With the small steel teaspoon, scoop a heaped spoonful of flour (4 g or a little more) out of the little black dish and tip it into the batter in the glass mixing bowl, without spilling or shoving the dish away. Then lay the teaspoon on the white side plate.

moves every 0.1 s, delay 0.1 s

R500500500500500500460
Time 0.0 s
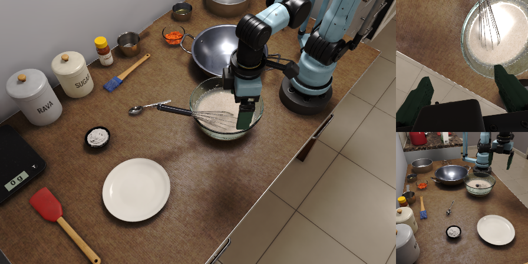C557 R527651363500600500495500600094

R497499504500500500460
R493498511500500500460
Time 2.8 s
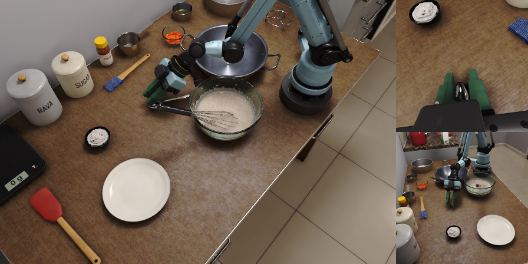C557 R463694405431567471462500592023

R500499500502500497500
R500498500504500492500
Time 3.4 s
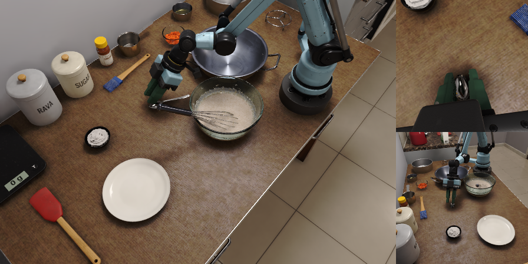C557 R466693406449584479461500592023

R524503508511499473500
R524505508510499476500
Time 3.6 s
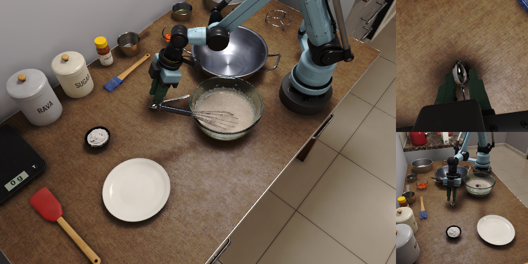C557 R471693408468594486460500592023

R521507507507500483500
R517507505504500491500
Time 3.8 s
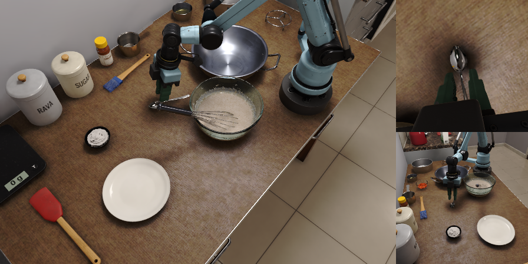C557 R475694409483598492459500591023

R511505503
hold
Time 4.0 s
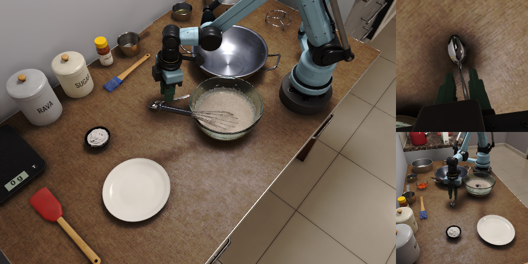C557 R478696410487599494460500591023

R501501501
hold
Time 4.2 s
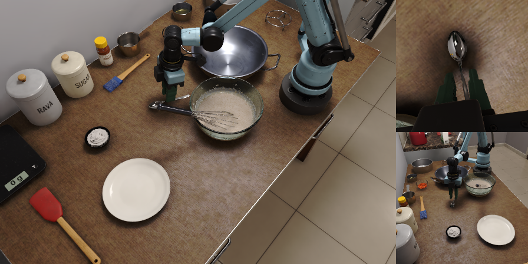C557 R479696410487599494460500591023

hold
R501506500500501500500
R503512501500502500500
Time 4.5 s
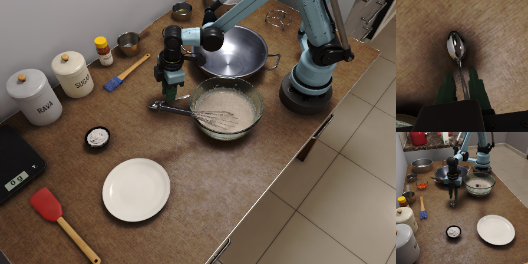C557 R479696410487599494460500591023

R503515501500502500500
R502514500
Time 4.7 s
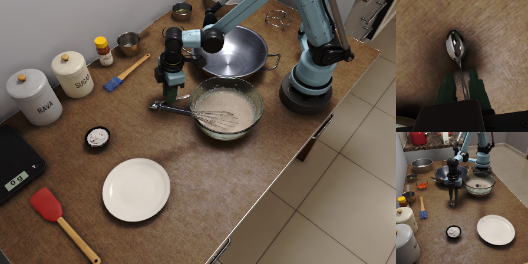C557 R480698411487599494461500592023

R500508500
R500503500
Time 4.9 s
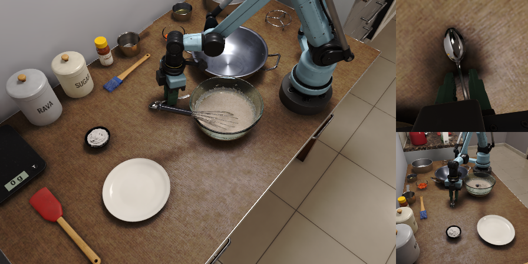C557 R480701411487599494462500592023

hold
R500500500500500500478
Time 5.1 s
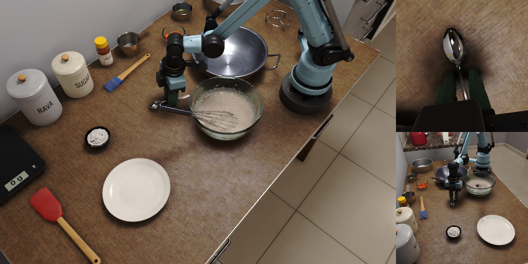C557 R480702411487599494462500592023

hold
hold
hold
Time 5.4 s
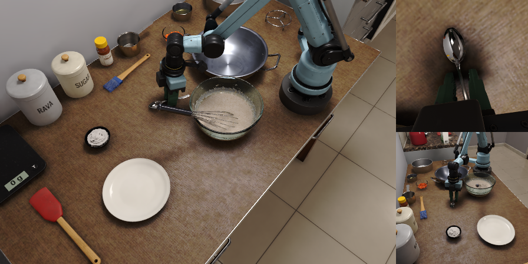C557 R480702411487599494462500592023

hold
hold
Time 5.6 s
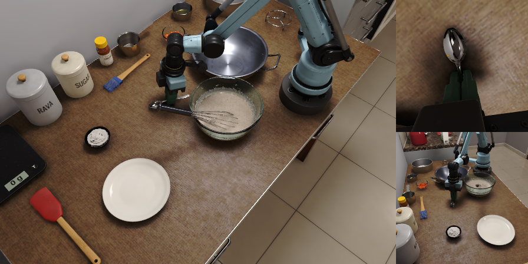C557 R480702411487599494462500592006

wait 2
R497493498
R491486495500499500500
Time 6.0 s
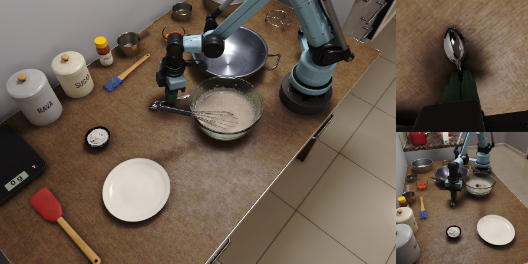C557 R480702411487599494462500592006

R479485488500496500500
R467490483500495500500
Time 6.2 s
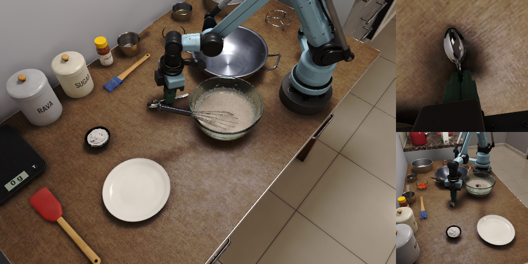C557 R479700410487599494462500592006

R461497479500494500500
R462503479500494500500
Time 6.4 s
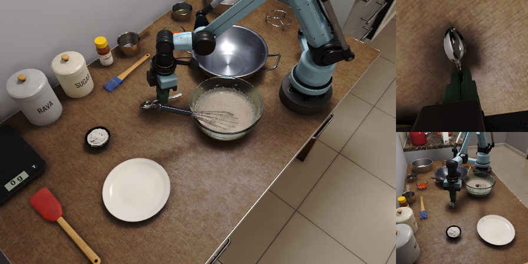C557 R474697407487599494459500591006

R470508483500495501500
R480511489500497501500
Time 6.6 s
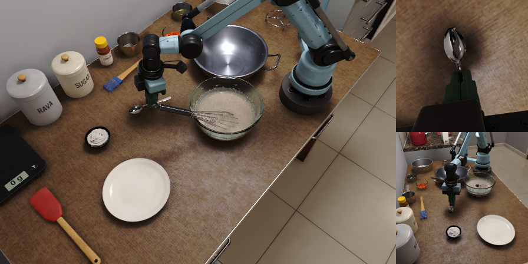C557 R466697403488599494455500589006

R490511495
R496509498500500500516
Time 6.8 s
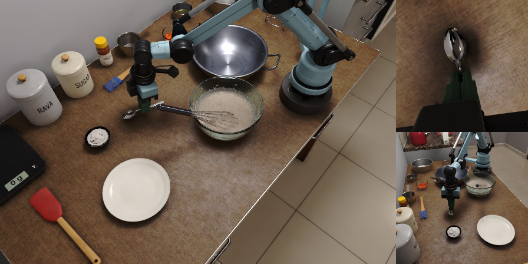C557 R461699400488599494452500588006

hold
R500502500
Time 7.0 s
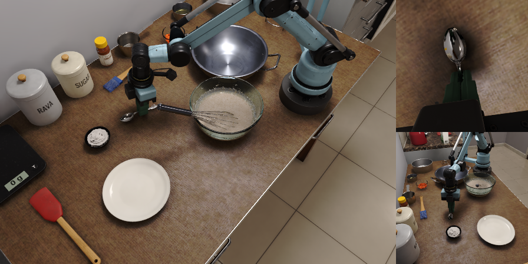C557 R459702399488599494452500588006

hold
hold
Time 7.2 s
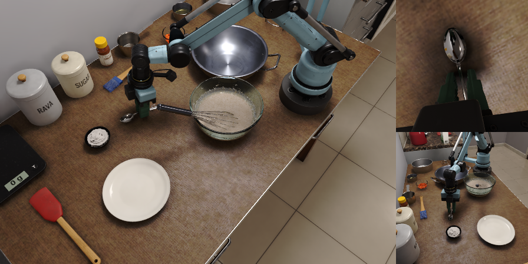C557 R459702399488599494452500588022

hold
R500497500497500505500
R499495499494500510500
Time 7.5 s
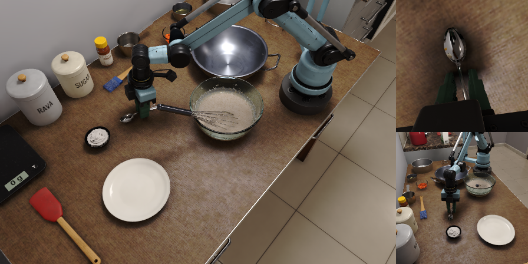C557 R459702399488599494452500588022

R498493499491500516500
R497493499489500521500
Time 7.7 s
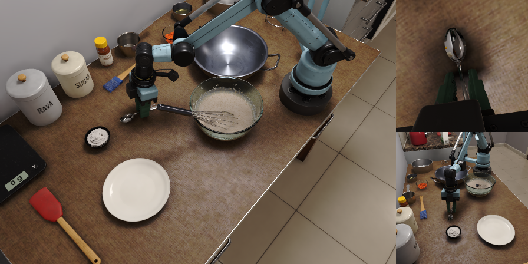C557 R459701399482598490452500588022

R497494499487500524500
R496496498486500525500
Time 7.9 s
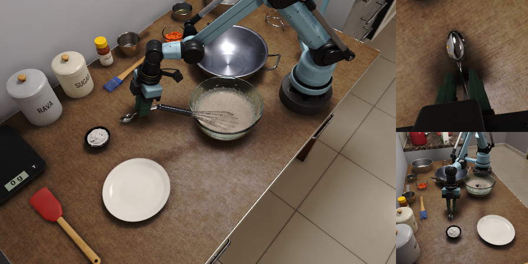C557 R458700399468593483452500588022

R496498498487500524500
R497500499488500521500
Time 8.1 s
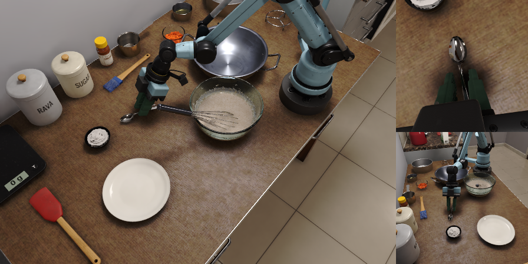C557 R457699398453584474452500587022

R499502499492500514500
R500504500495500508478
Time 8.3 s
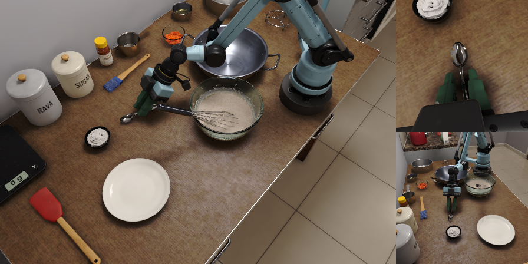C557 R457699398440573467452500588022

hold
hold
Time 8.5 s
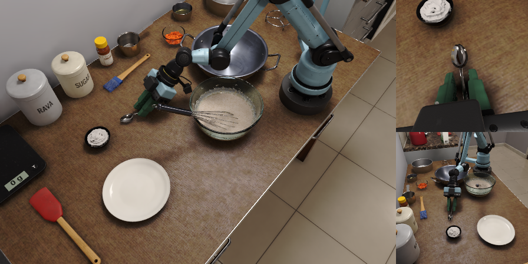C557 R457700398436568464452500588022

hold
hold
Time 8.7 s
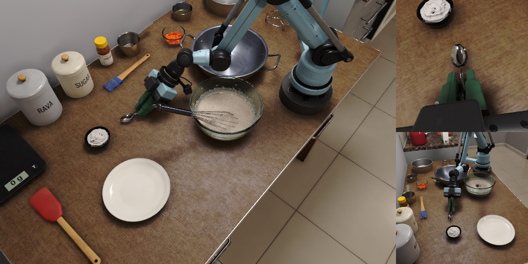C557 R457700398435567464452500588015

hold
hold
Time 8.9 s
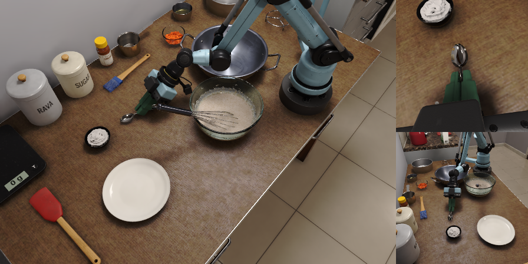C557 R457700398435567464452500588006

hold
R500494500
R499486500
R496479502502500498500
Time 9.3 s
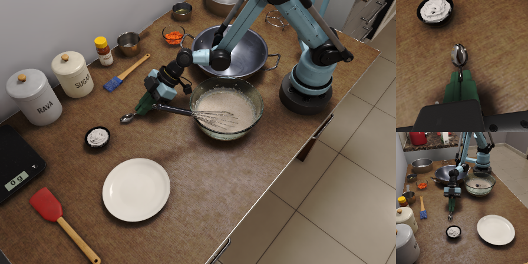C557 R457699398435567464452500587006

R491476504503500495500
R484472504506501489500
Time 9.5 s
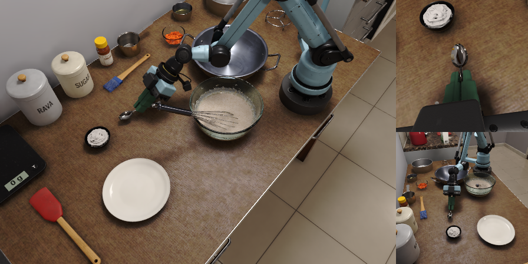C557 R456695398436568465452500587006

R479470502509501483500
R477470494512501478500
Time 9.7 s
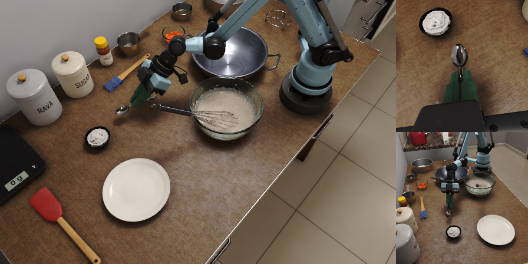C557 R454691399439572466452500587006

R478472485513501476500
R482478475513502476500
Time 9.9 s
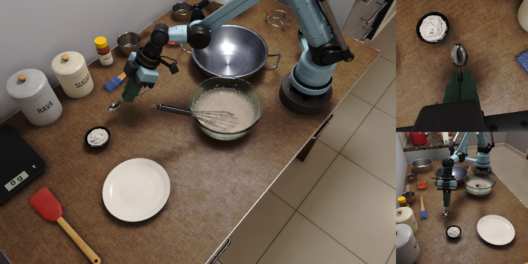C557 R448684398453584474452501588006

R488485468513502477500
R496493468511501480500
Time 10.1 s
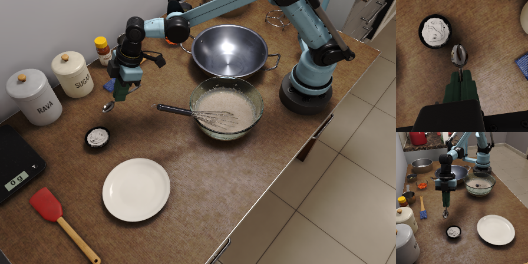C557 R445679394469594483453501588006

R503500472509501483500
R507504482506501488500
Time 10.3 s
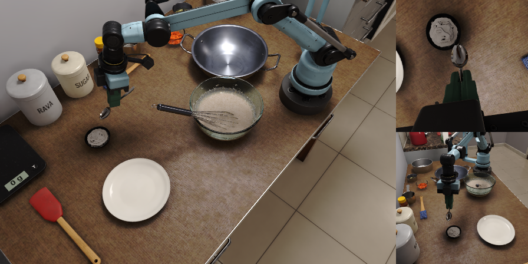C557 R443677387484598492454500589006

R508506491504500492500
R505504497502500496500
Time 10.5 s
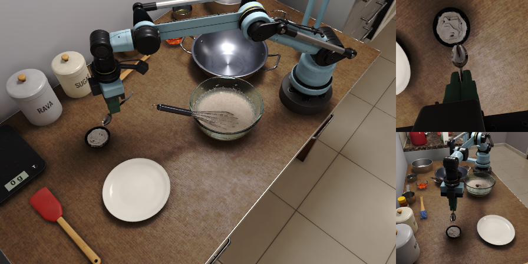C557 R445678383493600497455500589006

R502502499501500498500
hold
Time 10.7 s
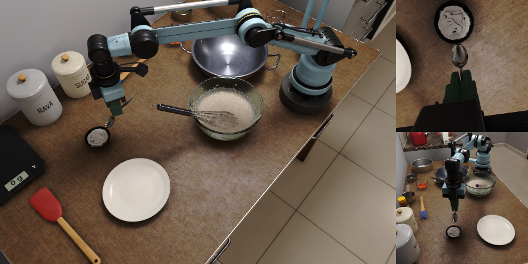C557 R446679382496600499455500589006

hold
R497505499
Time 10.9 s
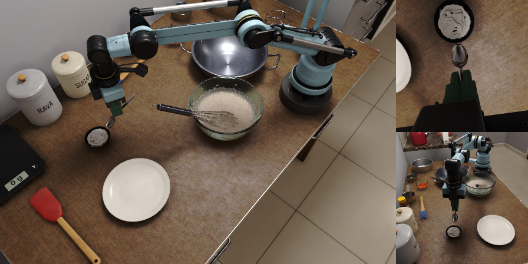C557 R446679382497600499455500589006

R495510498499500501500
R494512497
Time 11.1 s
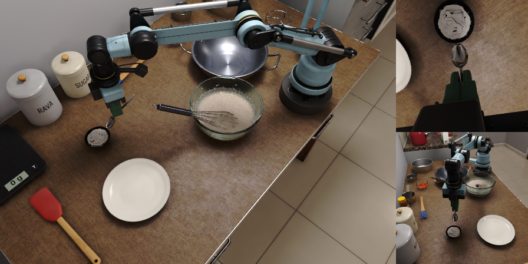C557 R446679382497600499455500589006

R494512497499500501500
R494510497499500502500
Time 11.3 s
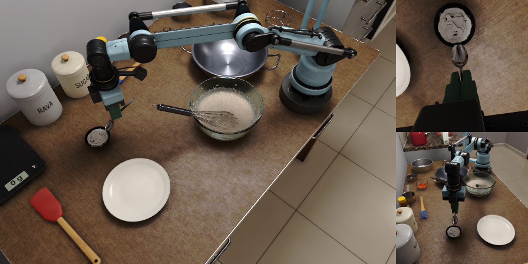C557 R445681381497600498455500589006

R494509497499500503500
R494508497499500503500
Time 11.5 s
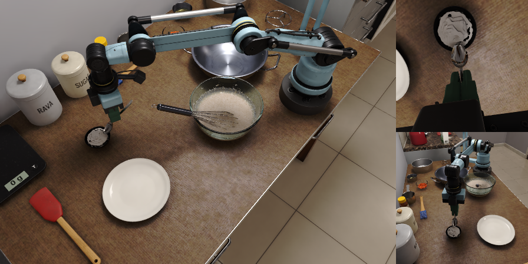C557 R443684381495600497455500589006

R494508497498500504500
R495508497497500505500
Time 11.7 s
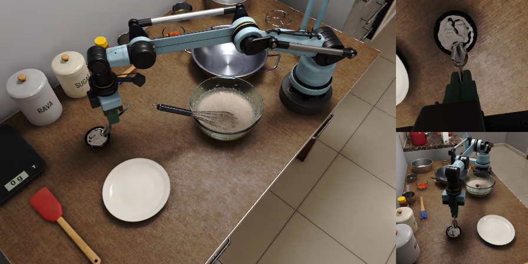C557 R442686380493600497455500589006

R496508498496500507500
R496508498496500508500
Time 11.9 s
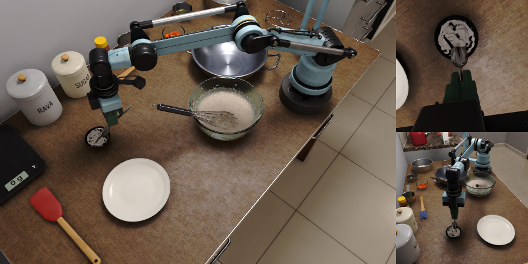C557 R441687379491599495455500589006

R497507498496500509500
R497506499495500509500
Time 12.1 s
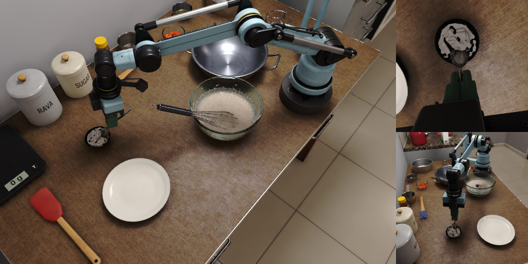C557 R440689379484598492455500589006

R498506500495500509500
R499506500495500509500
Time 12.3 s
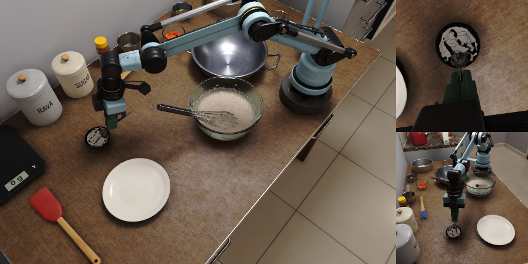C557 R440691379478597489455500589006

R499505499495500510500
R499505499495500510500
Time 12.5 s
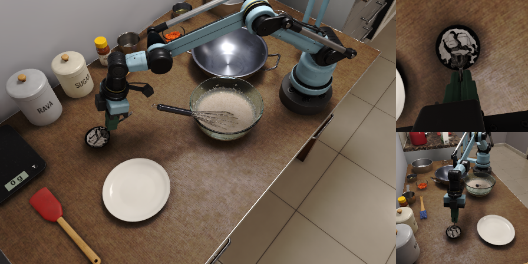C557 R440692379471595485455500589006

R499505499495500509500
R499504500496500509500
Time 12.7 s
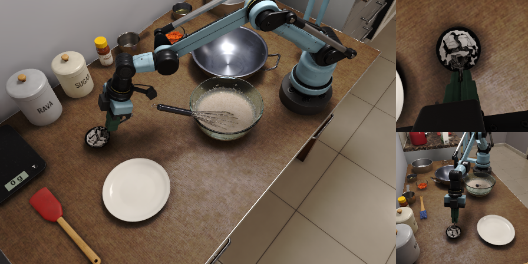C557 R439693378465592482455500589006

R499504500496500509500
R499504500495500509500
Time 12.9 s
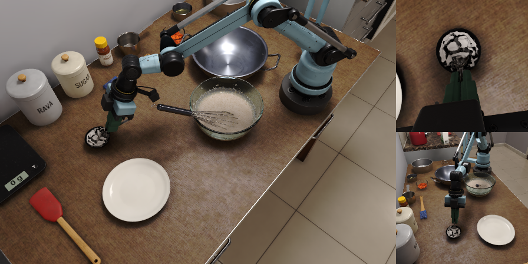C557 R439694378460589479455500589006

R500503500495500510500
R500502500495500510500
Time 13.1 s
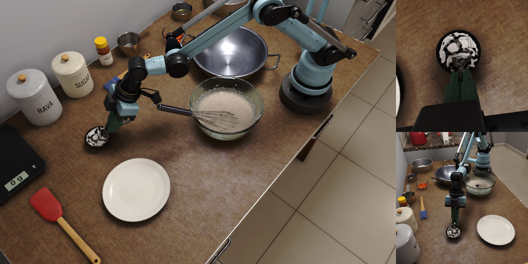C557 R439695378453585476455500589006

R500502500495500509500
R500501500495500509500
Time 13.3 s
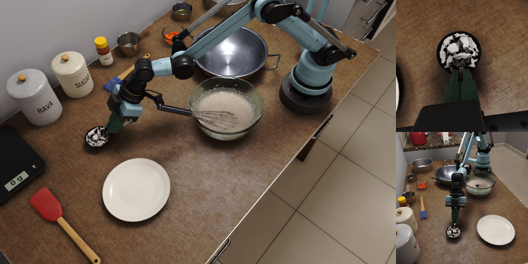C557 R439695378447580473455500589006

R501500500495500509500
R501497500495500510500
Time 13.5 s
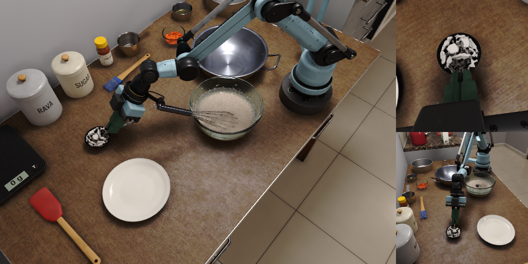C557 R439695378442576470455501589006

R500495500495500509500
R500493500497500507500
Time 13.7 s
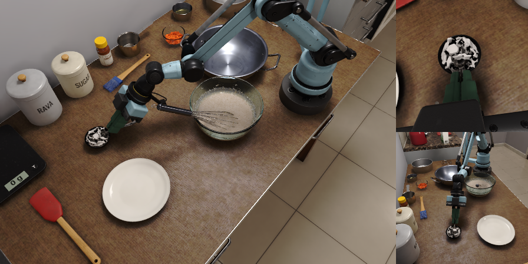C557 R439695378437571468455501589006

R500493500498500504500
R501495500499500502500
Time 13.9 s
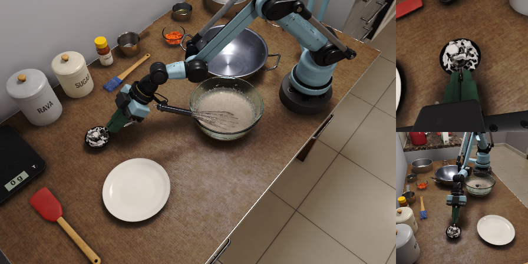C557 R439694378433566466455501589006

hold
hold
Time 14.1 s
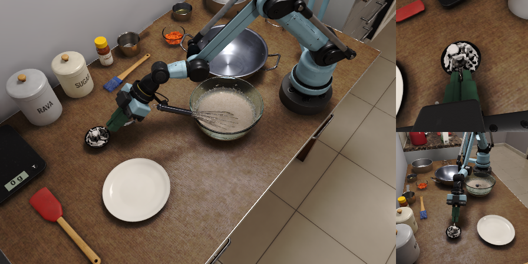C557 R439692378432565465455500589006

hold
hold
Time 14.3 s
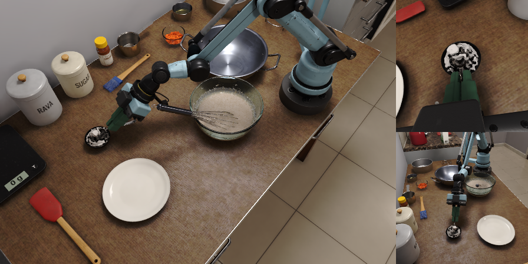C557 R439692378432565465455500589006

hold
hold
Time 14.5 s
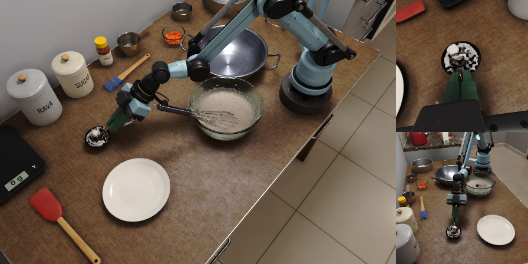C557 R439692378432565465455500589006

hold
hold
